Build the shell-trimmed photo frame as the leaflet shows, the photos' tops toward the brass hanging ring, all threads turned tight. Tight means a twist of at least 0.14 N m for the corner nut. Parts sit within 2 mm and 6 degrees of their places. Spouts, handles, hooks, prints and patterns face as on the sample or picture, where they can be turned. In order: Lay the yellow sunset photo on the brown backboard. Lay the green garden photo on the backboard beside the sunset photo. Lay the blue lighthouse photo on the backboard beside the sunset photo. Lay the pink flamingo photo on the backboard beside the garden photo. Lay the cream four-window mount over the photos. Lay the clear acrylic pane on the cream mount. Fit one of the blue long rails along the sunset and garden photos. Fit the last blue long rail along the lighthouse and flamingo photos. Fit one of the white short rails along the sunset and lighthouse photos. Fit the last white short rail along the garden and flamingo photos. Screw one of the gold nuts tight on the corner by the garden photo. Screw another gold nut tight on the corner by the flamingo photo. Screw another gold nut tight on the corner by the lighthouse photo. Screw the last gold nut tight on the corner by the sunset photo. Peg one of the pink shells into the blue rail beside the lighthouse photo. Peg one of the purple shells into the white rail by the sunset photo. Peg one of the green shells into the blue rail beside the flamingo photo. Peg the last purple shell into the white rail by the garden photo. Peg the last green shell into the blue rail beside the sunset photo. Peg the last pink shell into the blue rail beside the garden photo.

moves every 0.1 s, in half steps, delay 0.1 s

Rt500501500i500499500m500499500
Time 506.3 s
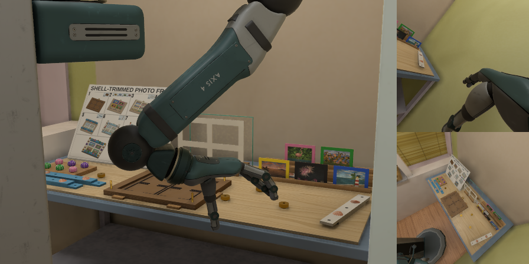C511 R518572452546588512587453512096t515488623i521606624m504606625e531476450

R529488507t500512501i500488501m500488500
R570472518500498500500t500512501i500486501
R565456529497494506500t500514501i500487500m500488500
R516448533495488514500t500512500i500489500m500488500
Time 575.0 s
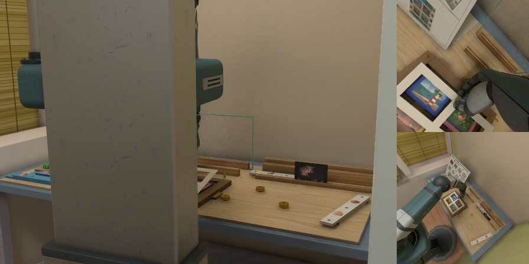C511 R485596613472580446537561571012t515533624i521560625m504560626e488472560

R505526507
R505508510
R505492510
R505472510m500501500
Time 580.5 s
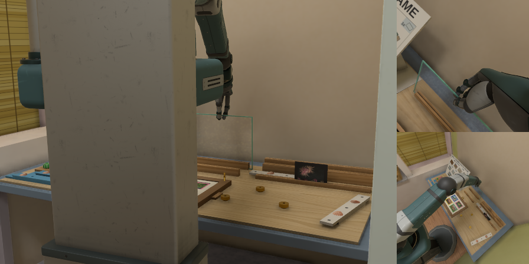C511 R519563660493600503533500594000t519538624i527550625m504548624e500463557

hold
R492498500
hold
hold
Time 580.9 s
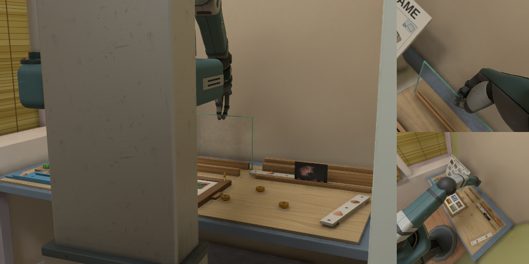C511 R518562660492600503533500594000t516539624i521551625m504549625e499463557

hold
R500478500
R498456496
R489444482499500501500
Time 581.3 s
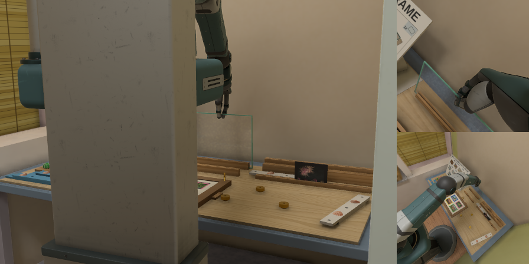C511 R518558660492600503533499594000t516539624i521551625m504549625e499460556

R480446463497500503500
R469454448496500502500
R464462438494500503500
R461468433494500503500
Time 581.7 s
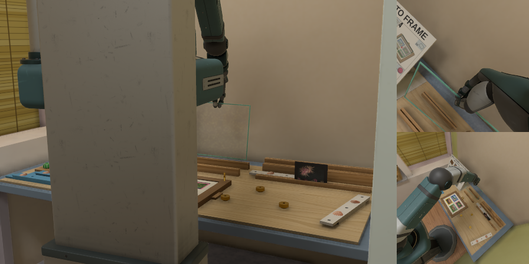C511 R513550652491600502533501595000t515539624i521551625m504551625e498448553

R461472433493500505500
R458480433490500505500
R457488431489502506500
R457494431488502508500
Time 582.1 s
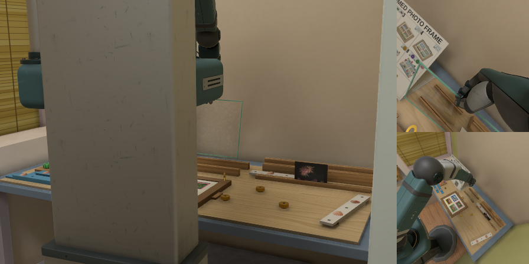C511 R504545636487599496533508594000t515539624i521551625m504551625e493432545

R455502433485504508500
R453510436482504508500
R454518437481506509500
R456522439481506509500
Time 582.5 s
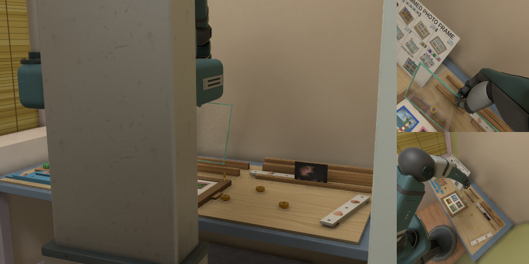C511 R495547622481597486535520592000t515539624i521551625m504551625e490426541

R453524439479508508500
R453524439479506508500
R453526439478506507500
R453526439479506505500
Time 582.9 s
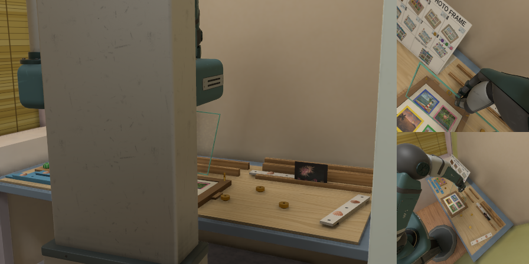C511 R486551610476594475537533587000t515539624i521551625m504551625e487425541

R454526437479506505500
R456526441480506504500t503523490i498485493m501493496
R462530450483504504500
R474536466487502502500
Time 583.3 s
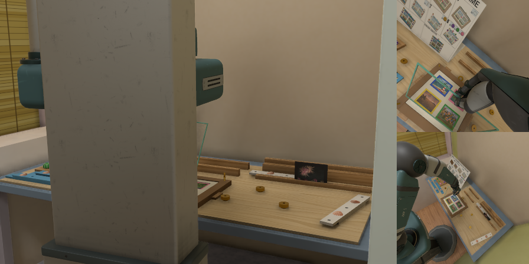C511 R476557596471588462540547579000t516538624i526549625m504552626e482425541

R489536485
R497522497i493486493m500491496
hold
hold
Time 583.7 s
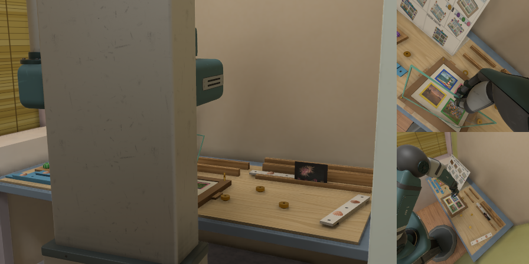C511 R475562594470587460540549577000t515538624i522550625m504551625e482428544

Rt504523490i498486493
R500500500
Ri501487494
R501500499
